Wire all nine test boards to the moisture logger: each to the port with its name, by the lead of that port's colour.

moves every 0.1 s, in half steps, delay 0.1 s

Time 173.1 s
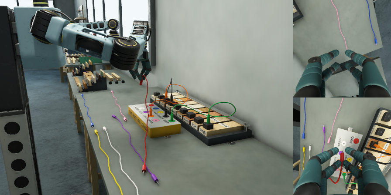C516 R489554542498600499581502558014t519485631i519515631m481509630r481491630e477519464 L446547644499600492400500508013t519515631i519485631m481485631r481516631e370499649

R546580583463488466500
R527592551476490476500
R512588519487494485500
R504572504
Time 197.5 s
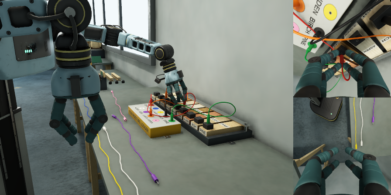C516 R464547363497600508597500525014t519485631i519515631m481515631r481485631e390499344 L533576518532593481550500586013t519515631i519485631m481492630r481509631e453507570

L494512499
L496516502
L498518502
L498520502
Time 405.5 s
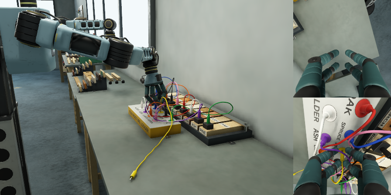C516 R508581527519596477577500564014t519485631i519515631m481509630r481491630e471519468 L443547626499600491400500509014t519515631i519485631m481485631r481515631e366494632

hold
hold
hold
R498504498
R498506498
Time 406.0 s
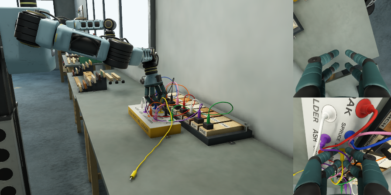C516 R508582527519596477577500564014t519485631i519515631m481509630r481491630e471520468 L442547626499600491400500509014t519515631i519485631m481485631r481515631e366494632

R498512498
R500516496
R500518496
R498518498
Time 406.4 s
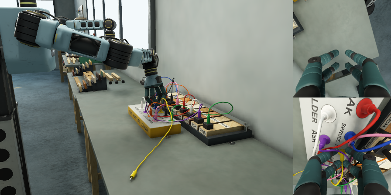C516 R508583527519595477577500564014t519485631i519515631m481509630r481491630e471520468 L442547626499600491400500509014t519515631i519485631m481485631r481515631e366494632

R498522498
R498526496
R500528496
R500526496
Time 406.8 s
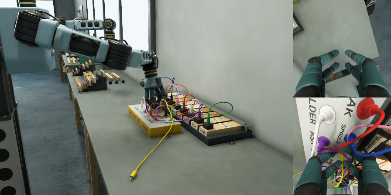C516 R508585527519595477577500564014t519485631i519515631m481509630r481491630e470521469 L442547626499600491400500509014t519515631i519485631m481485631r481515631e366494632

R501526494
hold
R501518494
R500508496e502496496
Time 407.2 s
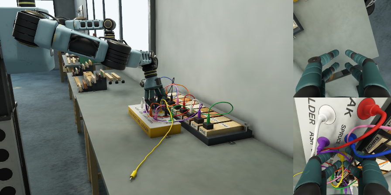C516 R508586527520595477577500564014t519485631i519515631m481509629r481492629e470521470 L442547626499600491400500509014t519515631i519485631m481485631r481515631e367494632

R500500496
R500494496
R500492496
R498492496
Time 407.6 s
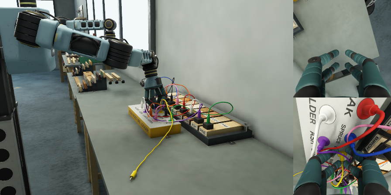C516 R508585527519595477577500564014t519485631i519515631m481509630r481491630e470520469 L443547626499600491400500509014t519515631i519485631m481485631r481515631e367494632

Rr500511496
hold
R498496496
Rm500490496
hold
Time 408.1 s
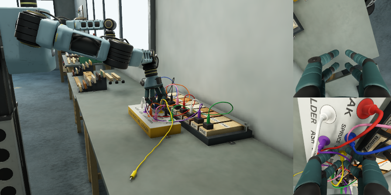C516 R508584527519596477577500564014t519485631i519515631m481509630r481492630e471520468 L443547626499600491400500509014t519515631i519485631m481485631r481515631e366494632

hold
Rm500507501r500492501
R498494498m500508501r500491501
R498486498m500509501r500490500
R498472498r500495500
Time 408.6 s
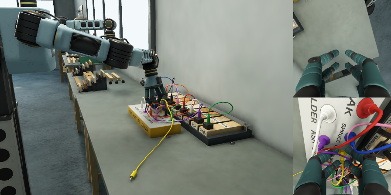C516 R508584527519596477577500564014t519485631i519515631m481513631r481486631e471520468 L443547626499600491400500509014t519515631i519485631m481485631r481515631e366494632

R500446498m500505501r500499500
R500420498t500501500r500502500 L499498494
R498400496502500502500 L500498476494500499500
R499386490504498504500m500501500 L505496450486500501500
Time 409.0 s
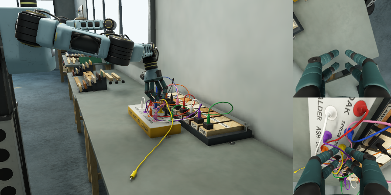C516 R508574527519596478577500564014t519485631i519515631m481517631r481484631e472517467 L443547626499600491400500509014t519515631i519485631m481485631r481515631e366494632

R497378468507498507500e518450461 L510496417476498502500
R498376440511496509500m500499500e519450431 L513494389466498503500
R497392405513496511500t500499500m500497500e516444397 L517492367455498504500
R493412379515496515500e504458372 L516490355445498503500
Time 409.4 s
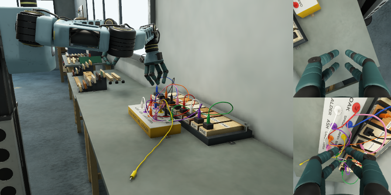C516 R508554521516597483576499565013t519486631i519515631m481518631r481485631e475509460 L444547612498597477400500508014t519515631i519485631m481485631r481515631e368494632

R493440361515496515500e489476358 L518492349440496502500
R492460351514496517500e474492355 L518494349435496504500
R493478345514494517500e458498353 L518496349433496504500
R493490343514494517500e447498362 L516498349433496504500
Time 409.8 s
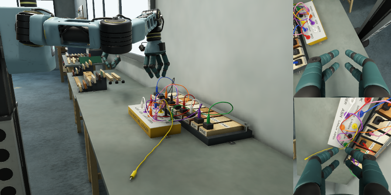C516 R507544498508599492574499568014t519485631i519515631m481515631r481485631e474504436 L447545586496584445400500506014t519515631i519485631m481485631r481515631e374495632

R493498343515494515500e434498369 L516502349434494502500
R491502344513496515500e427496383 L516508351438494500500
R492506355511496515500e427494401 L517514359444494501500
R492512369509498513500e431490419 L514522373452496499500
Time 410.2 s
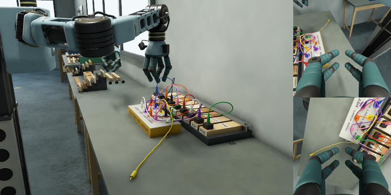C516 R505543472500600502571499570014t519485631i519515631m481515631r481485631e463503413 L450546560496558419400500504014t519515631i519485631m481485631r481515631e380500631

R494520397507498509500 L511532403462496500500
R495524427505498507500 L506536434472496499500
R496518459 L501528466
hold
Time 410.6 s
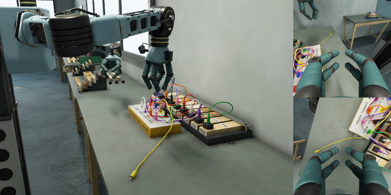C516 R505546455494600506570499571014t519485631i519515631m481515631r481485631e452502401 L452550543497539408400499503014t519515631i519485631m481485631r481515631e388508628

R496502496
L498500500
hold
hold
hold
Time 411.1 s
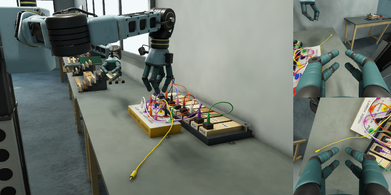C516 R505547454494600506570500571014t519485631i519515631m481515631r481485631e451502400 L453551542498538407400500502014t519515631i519485631m481485631r481515631e388510628

hold
R498498504
hold
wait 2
B500499500
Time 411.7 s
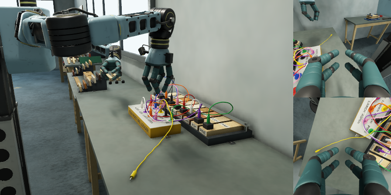C516 R505547454494600506570500571014t519485631i519515631m481515631r481485631e451502400 L453551542498538408400500502014t519515631i519485631m481485631r481515631e388510628

B502494496
B506483490
B511471482
B514459475
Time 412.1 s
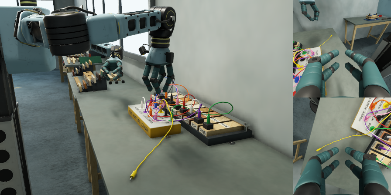C516 R506546450494600506572500570014t519485631i519515631m481515631r481485631e452502397 L455551539497537407400500504014t519515631i519485631m481485631r481515631e392510625

B517450470
B519443466
B520440464
B520439463
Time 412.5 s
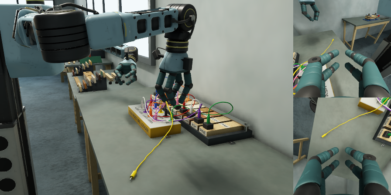C516 R516547418495600507578500563014t519485631i519515631m481515631r481485631e456502374 L474552511488538408401500513014t519515631i519485631m481485631r481515631e415510606

B520440464
R496498502 B518444466
B516451470
B513460475
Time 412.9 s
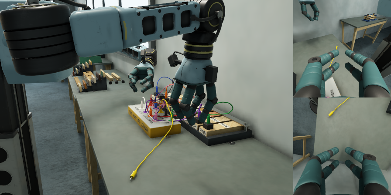C516 R522548382495600508584500554014t519485631i519515631m481515631r481485631e458502344 L490552479478538410403500523014t519515631i519485631m481485631r481515631e442510579

B510471482
L495500510498500500500 B506483489
hold
hold
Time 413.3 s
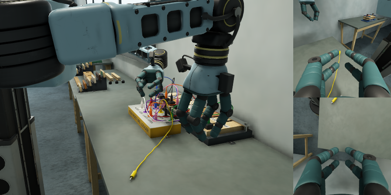C516 R523547366496600508586500550014t519485631i519515631m481515631r481485631e457502328 L496552464474538411404500528014t519515631i519485631m481485631r481515631e455510564

hold
L498498498
hold
hold
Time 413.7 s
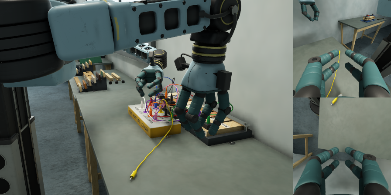C516 R523547367496600507586500551014t519485631i519515631m481515631r481485631e457502328 L495552466474537411404500528014t519515631i519485631m481485631r481515631e455510564

hold
hold
hold
hold
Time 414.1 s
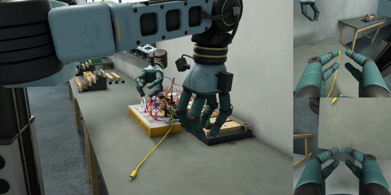C516 R523547367496600508586500550014t519485631i519515631m481515631r481485631e457502328 L496551465474538411404500528014t519515631i519485631m481485631r481515631e455510564

hold
L494500477
L489500451498500500500e518522482
L482500414496500502500
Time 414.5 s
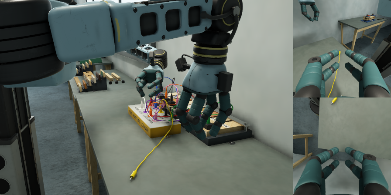C516 R523547367496600508586500550014t519485631i519515631m481515631r481485631e457502328 L495552463474538411404500528014t519515631i519485631m481485631r481515631e456510564

L478500387494500501500
L475500365492500501500e554546437
L472506355492500501500e559548423
L470526352490500501500e557554411
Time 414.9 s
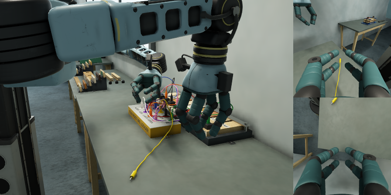C516 R523547367496600508586500550014t519485631i519515631m481515631r481485631e457502328 L492552444473534410404500529014t519515631i519485631m481485631r481515631e463516557

L471552361490500501500
L477586385490498501500
L482616414492498501500
L487628449494498501500
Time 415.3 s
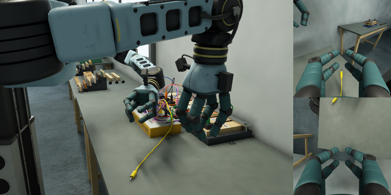C516 R523547367496600508586500550014t519485631i519515631m481515631r481485631e457502328 L488562421472529408404500529014t519515631i519485631m481485631r481515631e471526541

L490626475496498502500e473576443
L493606493e476556458
L496582500e481538468
L498556502e486526477
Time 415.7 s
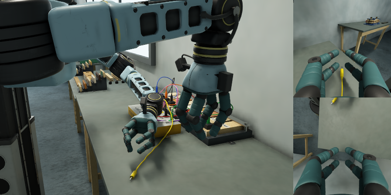C516 R523547367496600508586500550014t519485631i519515631m481515631r481485631e457502328 L487582416472526408404499529014t519515631i519485631m481485631r481515631e467540530

L498536502500500498500e492516483
L498522502e497510490
L498512502
hold
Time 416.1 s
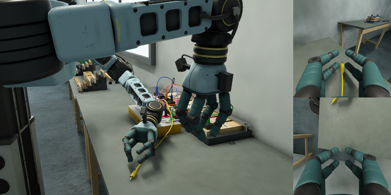C516 R523547367496600508586500550014t519485631i519515631m481515631r481485631e457502328 L487588416472526408404500529014t519515631i519485631m481485631r481515631e465544527

L500502502
hold
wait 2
L498504502
L498510502
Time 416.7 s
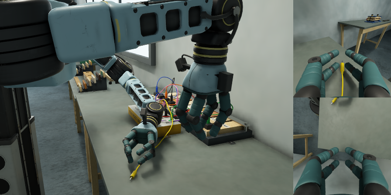C516 R523547367496600508586500550014t519485631i519515631m481515631r481485631e457502328 L487589416472526408404500529014t519515631i519485631m481485631r481515631e465544527

L498520502500502500500
L498530500500504500500
L498534502
L498532500
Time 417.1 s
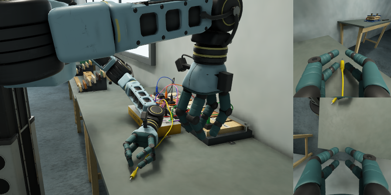C516 R523547367496600508586500550014t519485631i519515631m481515631r481485631e457502328 L487593416471526408405500530014t519515631i519485631m481485631r481515631e464546525

L500524502
L498518502e487514485
L498510502e489512491
hold
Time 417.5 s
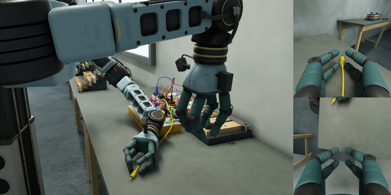C516 R523547367496600508586500550014t519485631i519515631m481515631r481485631e457502328 L487597416470526408405500531014t519515631i519485631m481485631r481515631e463548522

L498502502
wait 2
Lm500517494r500483494
Lm500518494r500482494
Lm500516495r500484495
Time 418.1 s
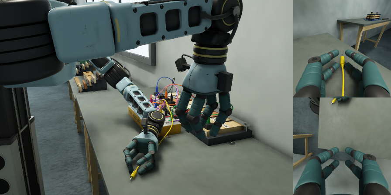C516 R523547367496600508586500550014t519485631i519515631m481515631r481485631e457502328 L487597416471526408405500531014t519515631i519485631m481487631r481513631e462549521

Lm498510497r498490497
Lm498509496r498490496
Lm498509496r498490496
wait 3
L498494502
L498482502
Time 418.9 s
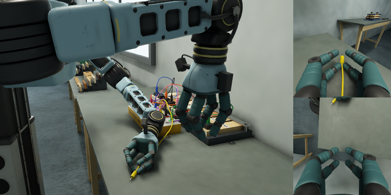C516 R523547367496600508586500550014t519485631i519515631m481515631r481485631e457502328 L487597416471526408405500531014t519515631i519485631m481491630r481509630e462549521

L498462502
L498440502502502500500
L498412502506508497500
L499390506515514495500e555424533
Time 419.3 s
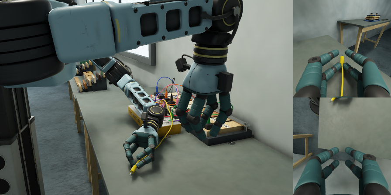C516 R523547367496600508586500550014t519485631i519515631m481515631r481485631e457502328 L487591416470527408405500531014t519515631i519485631m481491630r481509630e463547524

L502368520521522492500e567398536
L504360539527526489500e567380536
L508362563529530487500e552376541
L510370585532532483500e538378540
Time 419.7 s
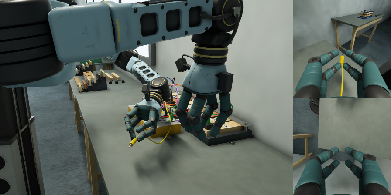C516 R523547367496600508586500550014t519485631i519515631m481515631r481485631e457502328 L488569420462540417409500542014t519515631i519485631m481491630r481509630e473532531

L512386608532536481500e520386544
L517404622532538479500e508400539
L517422634532538477500e496410542
L519438642533540475500e490424537
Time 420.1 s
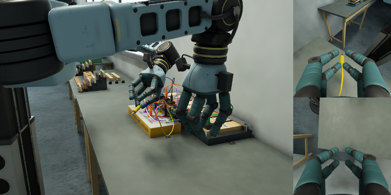C516 R523547367496600508586500550014t519485631i519515631m481515631r481485631e457502328 L490551438453559435419501559014t519515631i519485631m481491630r481509630e477512539

L518452648533540473500e482432540
L518464652531540471500e476446542
L516474654529540469500e470454543
L516482654527540466500e461460549
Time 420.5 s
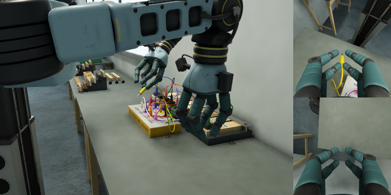C516 R523547367496600508586500550014t519485631i519515631m481515631r481485631e457502328 L494544464453577458434501575014t519515631i519485631m481491630r481509630e474499547

L515488656527540466500e455466550
L517494656525540464500e449474551
L515500656523540464500e441484555
L517502656520540462500e430490558
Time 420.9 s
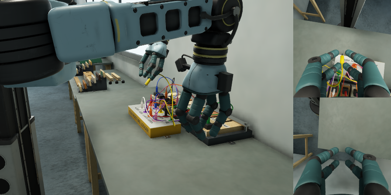C516 R523547367496600508586500550014t519485631i519515631m481515631r481485631e457502328 L497542490464591479453501588014t519515631i519485631m481491630r481509630e466493557

L515506658518540461500e420498559
L515508658516538461500e412502556
L515510658514538461500
L517512658512536461500
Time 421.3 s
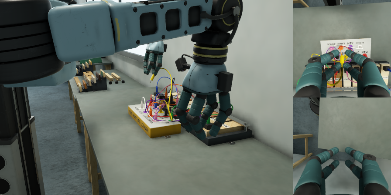C516 R523547367496600508586500550014t519485631i519515631m481515631r481485631e457502328 L501543517483598494474502597014t519515631i519485631m481491630r481509630e452492567

L517516658510536463500
L517518658507534465500
L517524658505532464500
L517528656503530466500
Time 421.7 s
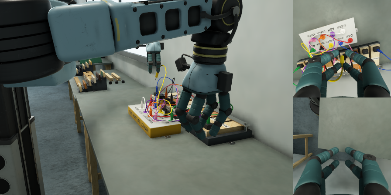C516 R523547367496600508586500550014t519485631i519515631m481515631r481485631e457502328 L505546543505600499495501600014t519515631i519485631m481491630r481509630e435495575

L518540654503530466500
L518552646501528468500
L513570618500522474500
L508584583500516480500
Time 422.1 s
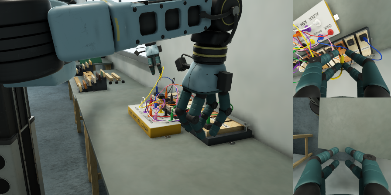C516 R523547367496600508586500550014t519485631i519515631m481515631r481485631e457502328 L509553568523597496512501599014t519515631i519485631m481491630r481508630e421498577

L502584544501510488500
L498576520
L497556508
L496538502
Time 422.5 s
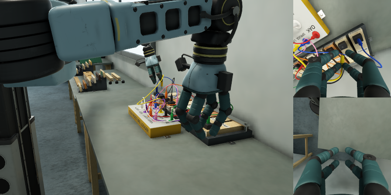C516 R523547367496600508586500550014t519485631i519515631m481515631r481485631e457502328 L511567576529595494518501598014t519515631i519485631m481491630r481508630e419499577

L498520500
L498510500
L498506500
hold
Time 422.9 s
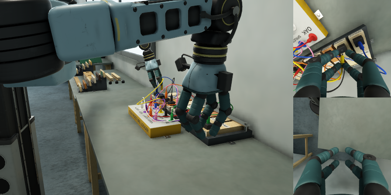C516 R523547367496600508586500550014t519485631i519515631m481515631r481485631e457502328 L510571576529595495518500598014t519515631i519485631m481491630r481508630e420500577

hold
hold
hold
L498508498
L496518498
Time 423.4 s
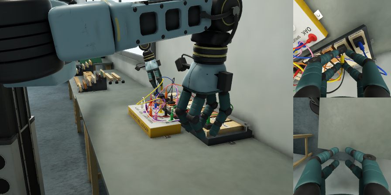C516 R523547367496600508586500550014t519485631i519515631m481515631r481485631e457502328 L510571576529595495518500598014t519515631i519485631m481491630r481508630e420500577

L496520498
L498516498
L498510498
L498510500
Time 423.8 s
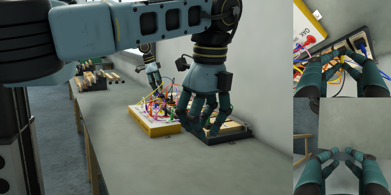C516 R523547367496600508586500550014t519485631i519515631m481515631r481485631e457502328 L510574576529595494518500598014t519515631i519485631m481491630r481508630e420500577

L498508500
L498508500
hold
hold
